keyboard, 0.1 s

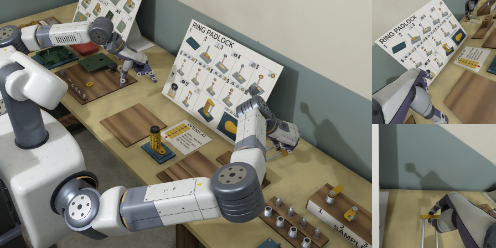R 304 877 945, 6 98 19, 100 -7 5, 0, tips 14 37 124, 21 54 126, 6 44 64, -10 41 58, -21 40 52. L -155 844 1237, 4 99 -15, -97 0 -25, 71, tips 15 12 123, 15 -105 124, 6 -44 74, -10 -40 66, -21 -39 59. Base. Camera 952, 1 64 77, 100 -1 0

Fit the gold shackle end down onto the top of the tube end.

R> a10 w4 q6 middle 0 1 -1 ring -1 1 -1
